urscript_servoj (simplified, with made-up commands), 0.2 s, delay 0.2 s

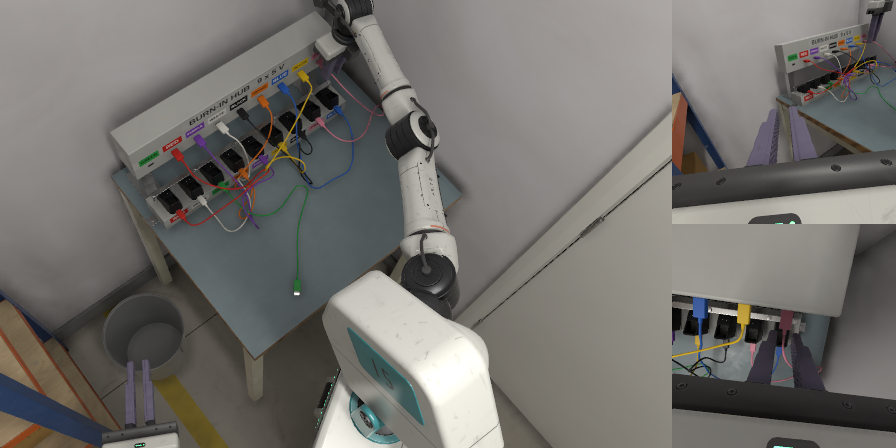R joints 68 69 -36 32 -120 91 -14, 407 -765 952, 13 -8 -99, -49 -87 1, 22. L joints 42 57 -69 113 145 -5 91, 497 43 965, 51 -85 -17, -86 -51 -3, 16. Torso joints 375. Base. Camera 185 185 2254, 5 -40 -91, -93 -35 10
right: servoj([1.1809, 1.2035, -0.6352, 0.5556, -2.1004, 1.5849, -0.2448])
right: rq_move(212)
left: servoj([0.7335, 0.9900, -1.2121, 1.9717, 2.5313, -0.0876, 1.5879])
left: rq_move(223)
set_torso([0.375])
set_base([0.000, 0.000, 0.0000])

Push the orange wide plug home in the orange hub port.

right: servoj([1.2470, 1.2027, -0.6499, 0.5517, -2.1332, 1.6240, -0.2505])
set_base([0.000, 0.000, 0.0002])
